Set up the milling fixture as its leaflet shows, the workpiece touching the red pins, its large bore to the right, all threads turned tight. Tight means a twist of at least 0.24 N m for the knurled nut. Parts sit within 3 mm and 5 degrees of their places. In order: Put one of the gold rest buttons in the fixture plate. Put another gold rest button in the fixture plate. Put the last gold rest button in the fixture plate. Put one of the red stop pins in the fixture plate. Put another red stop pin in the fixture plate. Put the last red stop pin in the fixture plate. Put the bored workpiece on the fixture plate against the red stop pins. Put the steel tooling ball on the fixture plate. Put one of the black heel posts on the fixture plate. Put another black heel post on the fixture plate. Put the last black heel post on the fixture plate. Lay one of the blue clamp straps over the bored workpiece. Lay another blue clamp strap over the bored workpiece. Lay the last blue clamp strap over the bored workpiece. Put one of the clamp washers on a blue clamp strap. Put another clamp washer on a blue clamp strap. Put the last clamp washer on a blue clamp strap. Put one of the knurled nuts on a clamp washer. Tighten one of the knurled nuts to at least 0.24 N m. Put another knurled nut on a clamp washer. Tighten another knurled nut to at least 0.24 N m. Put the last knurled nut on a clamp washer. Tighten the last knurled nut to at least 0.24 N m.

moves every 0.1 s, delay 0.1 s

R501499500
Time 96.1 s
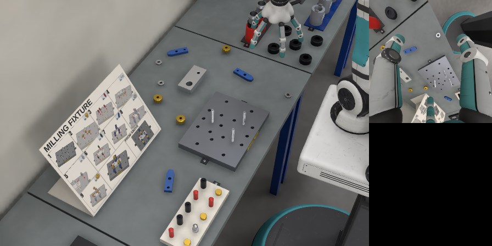C549 R571800606500600500456500410158t500410647i585472647m553573647r447573647l415472647e612686529

Ri502499499l498499499
Ri510497495l490497495
Ri519494489l481494489
Ri518494489l482494489
Ri516495489l484495489
Ri512496490l488496490
hold
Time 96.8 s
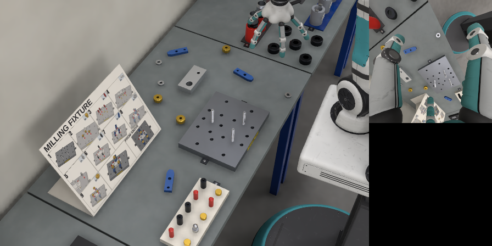C549 R571800606500600500456500410158t500410647i604466636m553573647r447573647l396466636e612686529

Ri505499496l495499496
hold
R499500495t500504500i501500500m498497500r502497500l499500500
R496500489t500507500m496494500r504494500
R491499478t500510500m494492500r506492500
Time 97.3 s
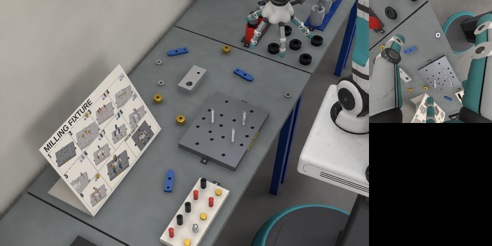C549 R571800606500600500456500410158t500411647i613464629m552572647r448572647l387464629e613686528

R486499466t500511500m494491500r506491500
R482499456t500509500m494491500r506491500
R480499452t500507500m494491500r506491500
R480499451t500505500m493491500r507491500
R480500452t500505500m493491500r507491500
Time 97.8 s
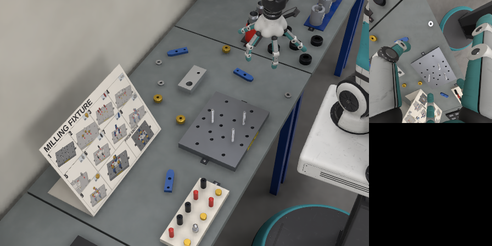C549 R562800587500600501456501410131t500426647i613464629m543559647r457559647l387464629e617685519

R479500452t500506500m493491500r507491500
R479501452t500507500m493491500r507491500
R480501452t500508500m493491500r507491500
R480503452t500508500m493491500r507491500
R479504453t500509500m493490500r507490500
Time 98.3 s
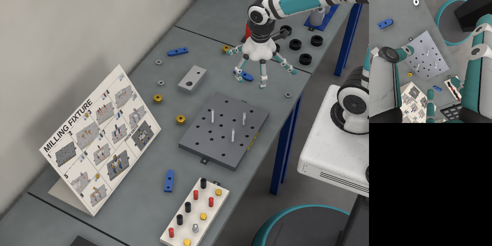C549 R550800560501600501456501410103t500435647i613464629m533546647r467546647l387464629e623685512

R479506453t500509500m493490500r507490500
R479508453499501501500t500509500m493490500r507490500
R480509453t500509500m493490500r507490500
R480512453t500510500m493490500r507490500
R480515454t500511500m493490500r507490500
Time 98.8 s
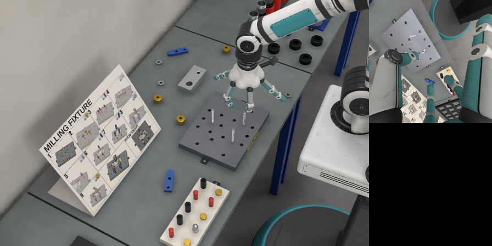C549 R539804535500600501455501410071t500449647i613464629m523532647r477532647l387464629e621685514

R480518456t500511499m493490499r507490499
R481521457t500511499m496495499r504495499
R481525459t500511500m497496500r503496500
R483529461t500512500m499498500r501498500
R484534465t500506500m500499500r500499500
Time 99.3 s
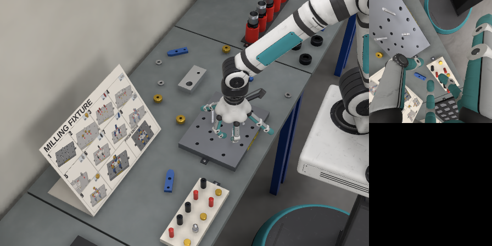C549 R528815510500600501455501410042t500465646i613464629m515521647r485521647l387464629e605686513

R487539469t500506497i499500501m496494497r504494497l501500501
R489543474t500501500i500499500m499500500r501500500l500499500
R491546479t500502500
R493548485t500505498i499500501m497497498r503497498l501500501
R496549490t500513494i496502504m493490494r507490494l504502504
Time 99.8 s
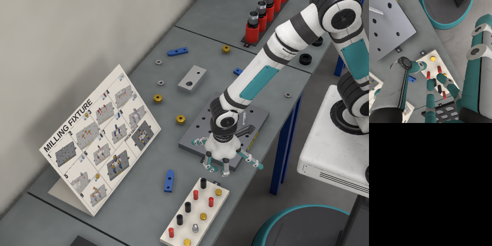C549 R520837494500600501455501410032t500473646i612463630m513519646r487519646l388463630e582694506

R498543495t500501501i501500499m501501500r499501500l499500499
R500533499t500498502i501500499m501501501r499501501l499500499
R500521500t500494504i503499497m505507504r495507504l497499497
R501511501
R501504501
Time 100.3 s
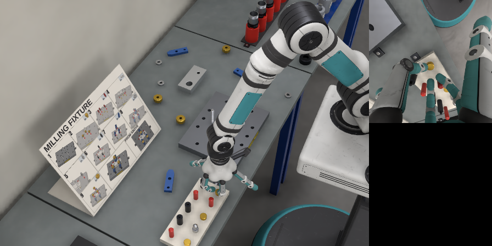C549 R519857491500600500455500410027t500477646i611464631m512517645r488517645l389464631e566704502

hold
hold
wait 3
R503498501
hold
hold
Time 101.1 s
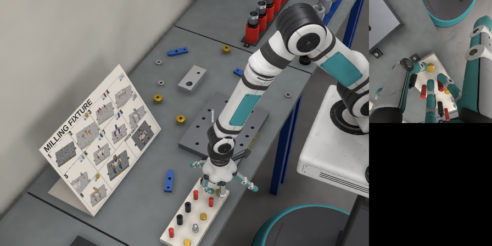C549 R519858491500600500455500410032t500476646i611464631m514520647r486520647l389464631e565705502

R501499500
hold
R501500500
R501504501
R501508501
R501511501
R501510501
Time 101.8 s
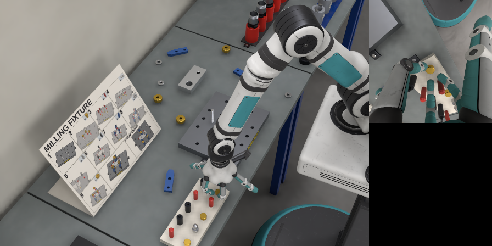C549 R519861491500600500455500410032t500476646i611464631m514520647r486520647l389464631e564706501

R502507501
R501503501
hold
hold
Rt500502500m499498500r501498500
Rt500505500m497496500r503496500
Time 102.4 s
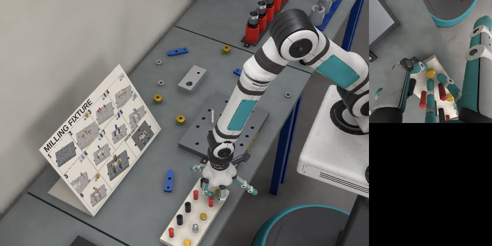C549 R519864492500600500455500410032t500476646i611464631m514520647r486520647l389464631e561709501

Rt500508500
Rt500505500m497496500r503496500
Rt500505500m497496500r503495500
Rt500503500m497496500r503496500
Rt500507496i501500499m496494496r504495496l499500499
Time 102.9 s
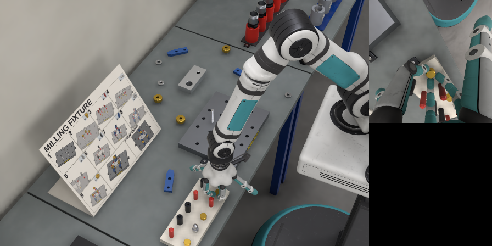C549 R519864492500600500455500410020t500483647i611464631m511515647r489515647l389464631e561709501

Rt500515491i498501502m492489492r508489492l502501502
Rt500518488i495502505m490486489r509487489l505502505
Rt500516490i493502506m492488492r508489492l507502506
Rt500517489i493502506m491487491r509488491l507502506
Rt500518488i494502505m490486490r509487491l506502505
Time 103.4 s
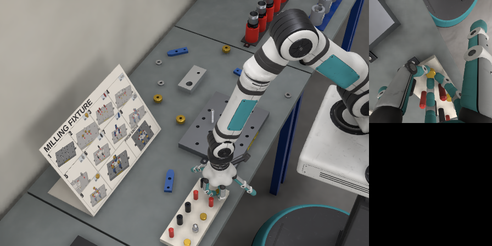C549 R519864492500600500455500410016t500485646i606466636m510514646r490513645l394466636e561709501

R501499500t500519487r510487490
R501498500i497501502m490485489r510486490l503501502
R501493500t500519487
R501487501t500520487m489484488
R501479503r511485489
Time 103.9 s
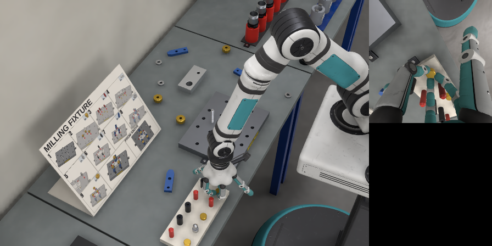C549 R519862492500600500455500410016t500485645i598468641m510514646r491513645l402468641e562708501

R500473508
R498473524
R495478540
R496487550
R499495554500501499500
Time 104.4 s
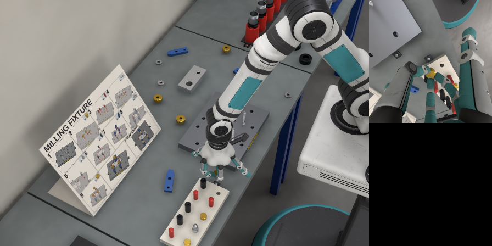C549 R517850504500600500455500410016t500485645i597469642m510514646r491513645l403469642e570701508

R502499554
R505499553
R510499553
R514500553
R516504551
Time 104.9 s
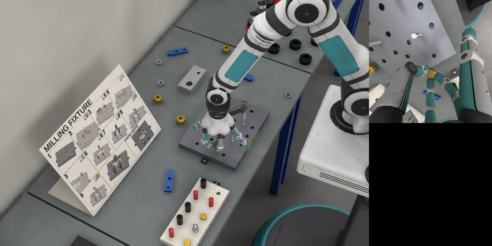C549 R520850533500600499455499411016t500485645i597469642m510514646r491513645l403469642e571700522

R516508545
R513514529
R508518514
R503514505
R501507501
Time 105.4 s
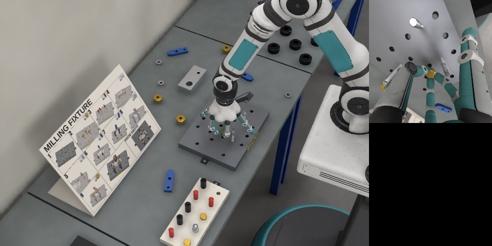C549 R526857550501600499455500411016t500485645i597469642m510514646r491513645l403469642e570703533

R501502500
hold
hold
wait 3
R501500500501500499500
R501500501504500497500
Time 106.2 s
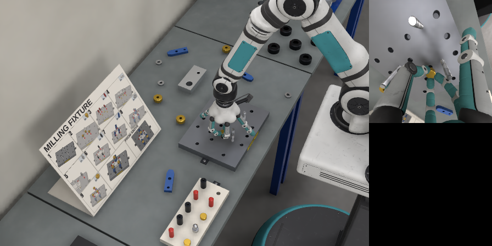C549 R526858550501600500455500411016t500485645i597469642m510514646r491513645l403469642e569704533

R501501501504500496500
R500503501
R501504501
R501504501
R502503501
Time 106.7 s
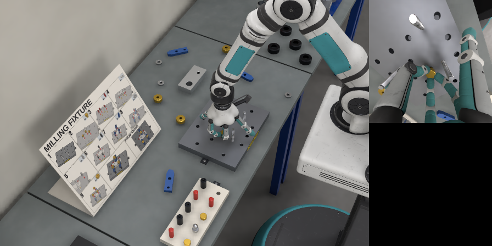C549 R526859550505600504455506411016t500485645i597469642m510514646r491513645l403469642e566706533

R502504500
R501504500
R501504500m489484488r511486490
R501505501m491487491r509488491
R502498502t500503499m492490493
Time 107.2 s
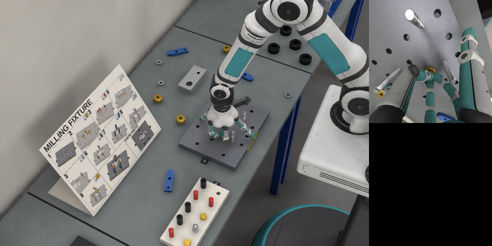C549 R525861549505600504455506411000t500500637i597469642m507509643r492508643l403469642e565707533

R503496503m492491493r508491493
Rt500502499m493492494r507492494
Rt500505497m492491493r508491493
hold
hold
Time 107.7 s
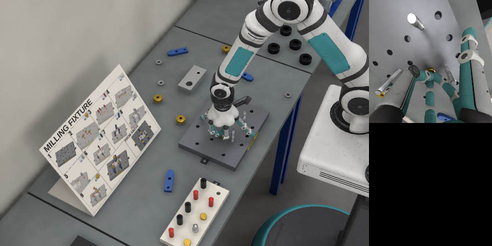C549 R526861550505600504455506411000t500499638i597469642m506507643r493507643l403469642e565707533

R501497500t500501500i499500500m495495496r506495496l501500500
R502496500t500486508i512496491m503506504r497506504l488496491
R502496501t500487507i516495487m502505503r498506503l484495487
R501496501t500490506i514495489m501504502r499504502l486495489
Rt500502499i506498495m498498498r502498498l494498495
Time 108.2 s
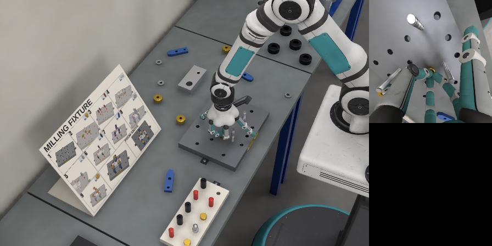C549 R526860550505600504455506411008t500490644i603467638m508510645r492510645l397467638e566706533

Rt500509495i499500501m495494495r505493495l501500501
Ri496501503m495493496r505493496l504501503
Rt500505498i495502504l505502504
Ri495502504m497498499l505502504
Rt500496503i494502504m500502501r500503501l506502504
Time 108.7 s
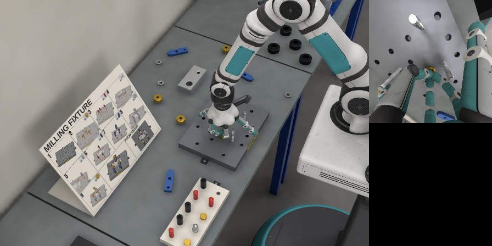C549 R526860550505600504455506411000t500494641i604466637m506506643r493506643l396466637e566706533

Rt500492505i507498494m502505503r498505503l493498494
Rm502505503r498505503
hold
R502500500t500498501i507498494l493498494
R502501500
